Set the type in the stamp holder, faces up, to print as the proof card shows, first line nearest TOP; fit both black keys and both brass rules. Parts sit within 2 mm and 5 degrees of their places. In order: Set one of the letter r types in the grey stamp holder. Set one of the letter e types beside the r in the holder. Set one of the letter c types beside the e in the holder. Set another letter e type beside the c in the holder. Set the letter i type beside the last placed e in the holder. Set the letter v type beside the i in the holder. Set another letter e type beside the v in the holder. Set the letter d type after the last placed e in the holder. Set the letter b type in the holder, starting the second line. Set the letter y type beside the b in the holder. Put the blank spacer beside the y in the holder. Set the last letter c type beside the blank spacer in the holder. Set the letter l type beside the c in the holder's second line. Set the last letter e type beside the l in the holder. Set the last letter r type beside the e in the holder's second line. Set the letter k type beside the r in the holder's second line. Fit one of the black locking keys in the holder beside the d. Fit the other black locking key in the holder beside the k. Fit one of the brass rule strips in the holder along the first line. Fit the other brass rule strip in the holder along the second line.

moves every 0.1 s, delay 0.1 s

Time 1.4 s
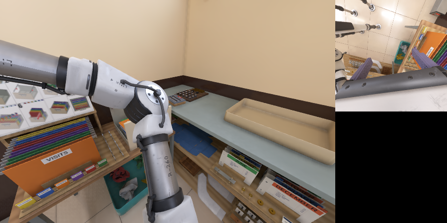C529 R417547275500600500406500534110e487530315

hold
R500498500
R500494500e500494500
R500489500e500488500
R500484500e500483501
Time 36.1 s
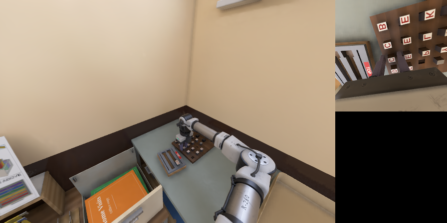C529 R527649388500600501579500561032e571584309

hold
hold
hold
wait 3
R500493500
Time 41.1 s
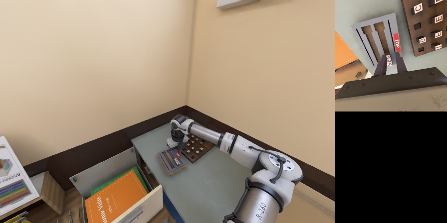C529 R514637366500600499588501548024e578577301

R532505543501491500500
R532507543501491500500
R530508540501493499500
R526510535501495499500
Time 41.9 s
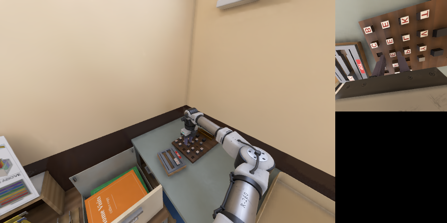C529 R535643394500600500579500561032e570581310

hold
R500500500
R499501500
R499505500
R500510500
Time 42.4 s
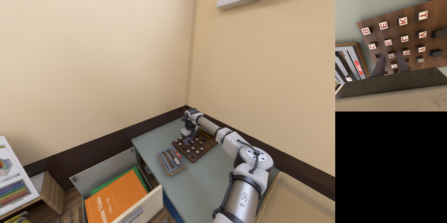C529 R535643394500600500579500561032e570582310

R500511500
R500510500
R500507500
R500504500
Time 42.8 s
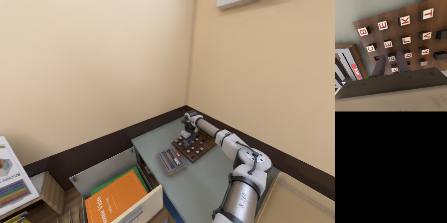C529 R535648394500600500579500561032e570584310

hold
R500501500
R500500500500499500468
hold
R500500500
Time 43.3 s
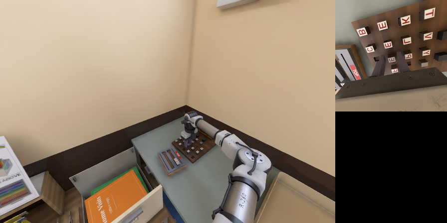C529 R535648394500600500579500561032e570584310

hold
hold
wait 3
R500494500
R500485500
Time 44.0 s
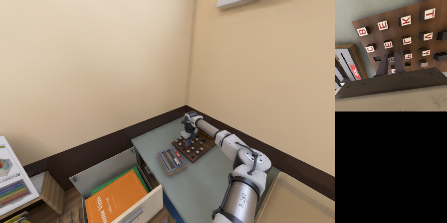C529 R535648394500600500579500561017e570584310

R498474498
R493468493500501500500
R482473480500504500500
R472483468499507500500
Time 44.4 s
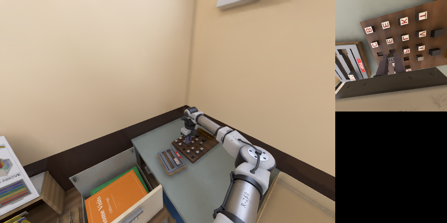C529 R533637392500600501580500560017e571578308

R465493461499508500500
R463499460499509500500e509500490
R464503461499508501500
R468505465499506501500
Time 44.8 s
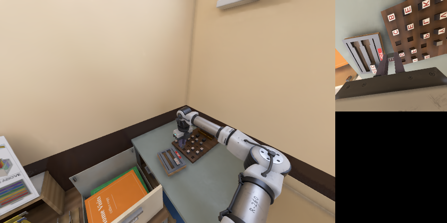C529 R520634378500600500586499552017e574576305

R475505472
R482505480
R490503489
hold
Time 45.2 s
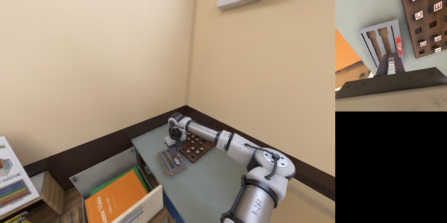C529 R510636366500600500588500547017e576577303

hold
hold
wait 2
R500502500
R500505500
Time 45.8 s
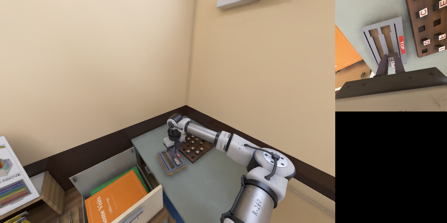C529 R509637365500600499588501547017e576577303

R500506500
R500506500
R500506500
R500506500
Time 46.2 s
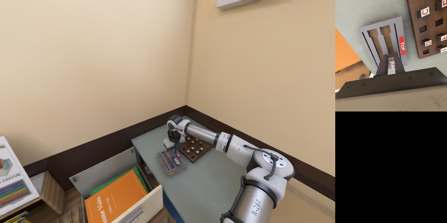C529 R509639365500600499588501547017e576578304

R500506500
R500506500
R500506500
R500505499
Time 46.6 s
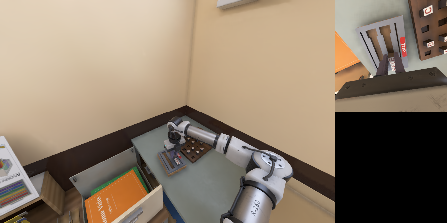C529 R509642365500600499588501547017e576580304

R501505498
R501505497
R501504498
R501503499500500500510
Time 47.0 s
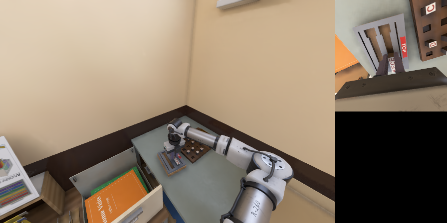C529 R509644364500600500588500547017e576580303

R501502499500500500507
hold
hold
hold
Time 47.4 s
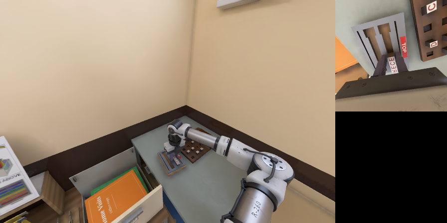C529 R509644364500600500588500547024e577581303

hold
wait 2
R500494500
R501487501
R508481503
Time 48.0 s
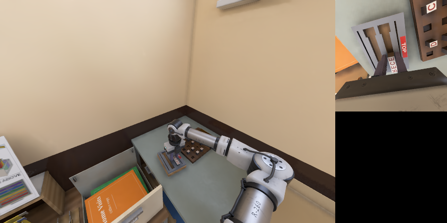C529 R509644364500600500588501547024e577580303

R518481507499499500508
R533489512500496500500
R544499516500494500500
R550505518500492499500
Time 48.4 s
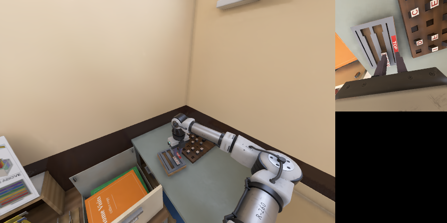C529 R519637368500600500586501551031e580577299

R550506518500491499500
R546508517501493500500
R540509515501495500500
R531510511
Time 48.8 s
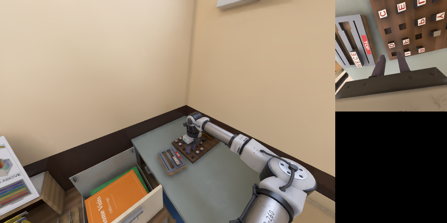C529 R537639375500600500581500559032e582579296

R522510508
R512506504
hold
R500500500
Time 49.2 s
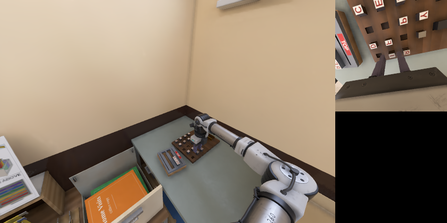C529 R547643378500600500579500561032e583581295

hold
R500501500
R499505500
R499510501
R499511501500499500500
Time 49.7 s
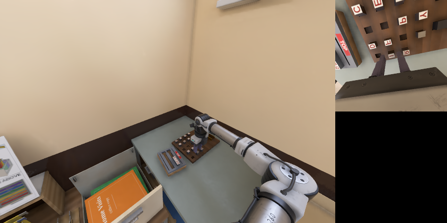C529 R547644378500600500580500561032e583582295

R500510500
R500507500
R500504500
R500502500
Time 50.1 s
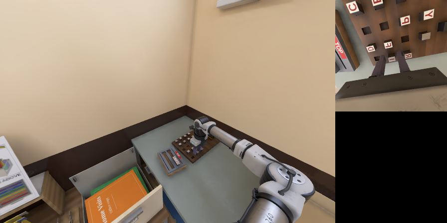C529 R547648379500600500579500561032e583583295

hold
R500500500500500500468
hold
hold
hold
